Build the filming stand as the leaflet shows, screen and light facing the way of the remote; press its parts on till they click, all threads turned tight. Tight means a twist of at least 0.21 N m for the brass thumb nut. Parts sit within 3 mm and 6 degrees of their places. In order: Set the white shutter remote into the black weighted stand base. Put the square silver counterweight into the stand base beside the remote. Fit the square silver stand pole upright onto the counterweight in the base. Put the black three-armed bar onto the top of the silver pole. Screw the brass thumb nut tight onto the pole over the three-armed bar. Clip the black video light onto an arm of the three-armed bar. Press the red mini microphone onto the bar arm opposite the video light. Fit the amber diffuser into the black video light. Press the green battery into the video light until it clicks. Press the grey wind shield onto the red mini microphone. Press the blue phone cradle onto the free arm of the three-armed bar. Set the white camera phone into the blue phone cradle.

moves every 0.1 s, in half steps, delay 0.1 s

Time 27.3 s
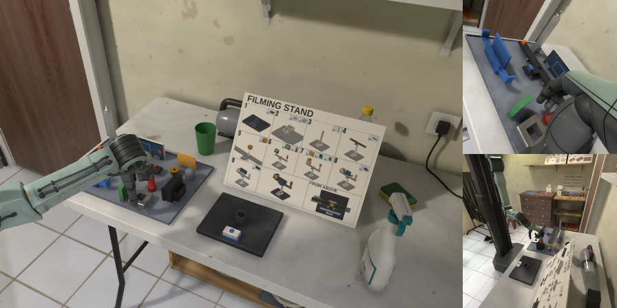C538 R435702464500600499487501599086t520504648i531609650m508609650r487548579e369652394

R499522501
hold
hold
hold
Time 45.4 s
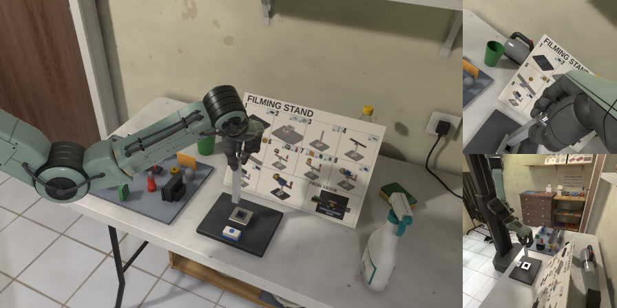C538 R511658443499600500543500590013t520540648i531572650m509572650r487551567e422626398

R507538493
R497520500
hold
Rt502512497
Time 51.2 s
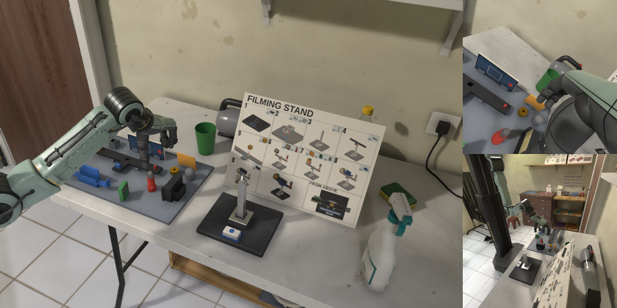C538 R446676479500600500543500590090t519501649i531610650m509611650r487548580e372651400

R410532548
R411532550
R414530547
R420528544
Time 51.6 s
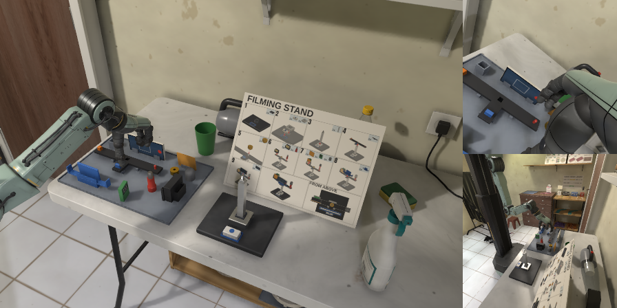C538 R426683490500600500543500590090t519501649i531610650m509611650r487548580e364652398

R434524536
R451518527
R473510516
hold
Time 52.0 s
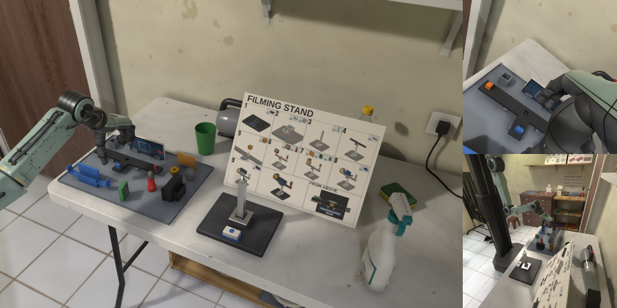C538 R413688497500600500543500590090t519501649i531610650m509611650r487548580e361653397

hold
hold
R510518518
R519540535499500499500
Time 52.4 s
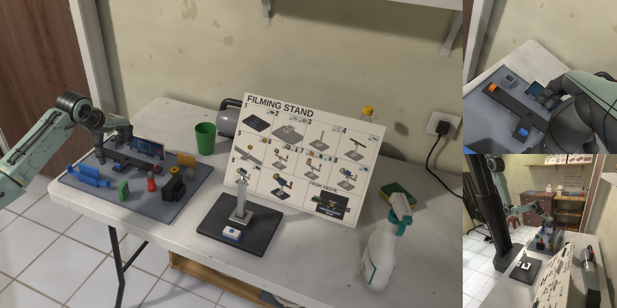C538 R413689498500600501543499590090t519501649i531610650m509611650r487548580e361652398

R516558530
R507566516500500500500
R501556504
R500540500
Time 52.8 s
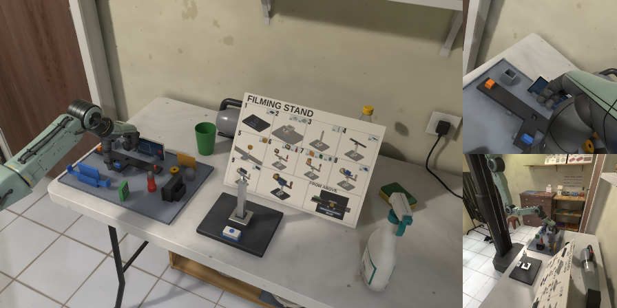C538 R416702503500600499543501590090t519501649i531610650m509611650r487548580e363652400

R500522500
hold
hold
hold
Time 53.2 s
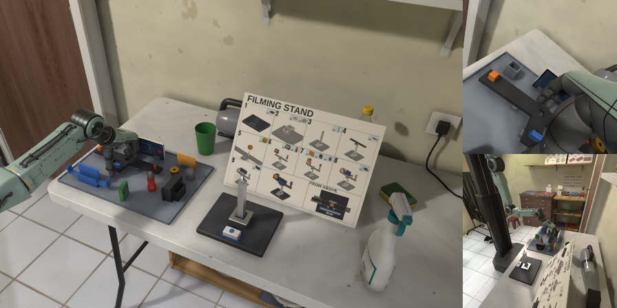C538 R416706503500600500543500590090t519501649i531610650m509611650r487548580e363652400

Rt500502500i500499500m500498500
Rt500505500i500496500m500495500
Rt500505500
Rt500505500i500496500m500495500
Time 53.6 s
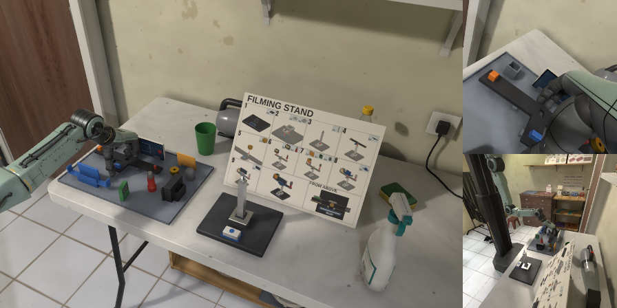C538 R416706503500600500543500590085t519504649i531608650m509608650r487548580e363652400

Rt500505500i500496500m500495500
Rt500505500i500495500m500495500
Rt500505500i500495500m500495500
Rt500499500i500495500m499500500
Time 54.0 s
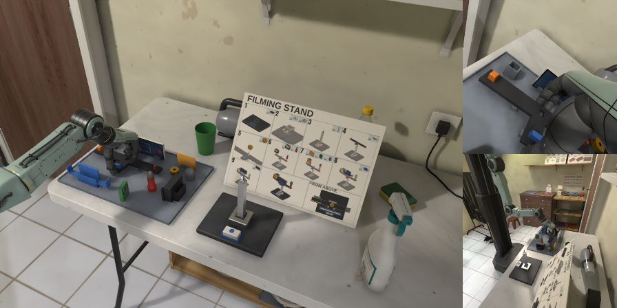C538 R416706503500600500543500590075t519508649i531602650m508603650r487548580e363652400

Rt501509500i500497500m500496499r500500499
Rt501520499i499493500m500492499r500500496
Rt502529497i499489499m500488498
R500494500r500500496
R500484500t501527497i499486499m499486498r500500497
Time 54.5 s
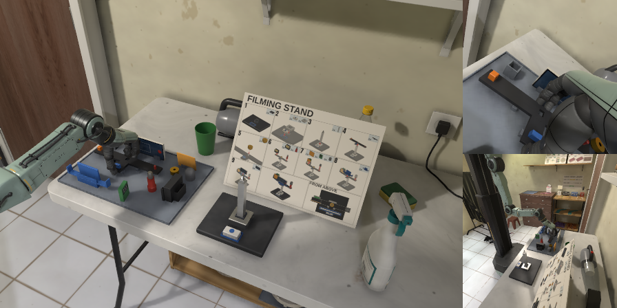C538 R416705503500600500543500590072t520511649i530602650m508602650r487548576e363652400

R501464499r500500497
R508444494r500500497
R525428483r500501497
R544422470
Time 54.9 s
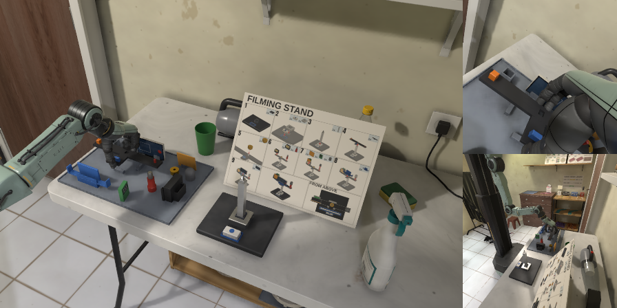C538 R418694501500600500543500590072t519511649i530602650m508602650r487549572e364652400

R563434459m500486498r500501497
R576450449
R580458445
R582460443r500501498
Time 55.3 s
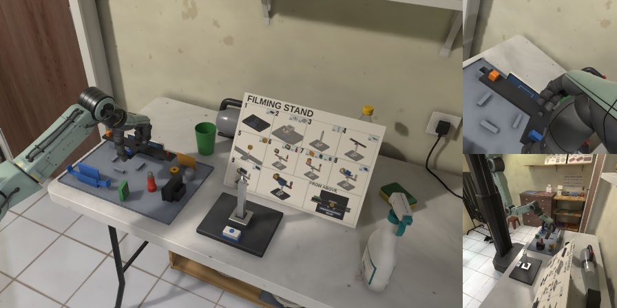C538 R434681491500600501543499590072t519511649i530602650m508602650r487550569e369651401

R580460445
R579460443
R580460445r500501499
R580460445
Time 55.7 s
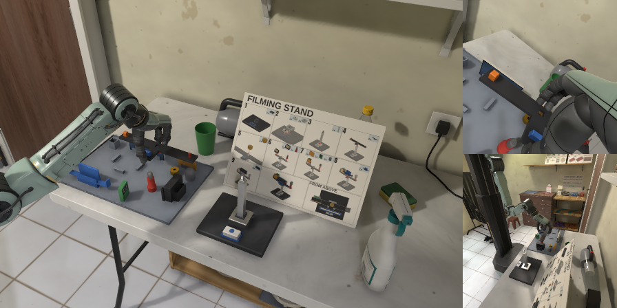C538 R451673478500600501543499590072t519511649i530602650m508602650r487551567e378649403

R580460445
R579460443
R579460443
R580460445
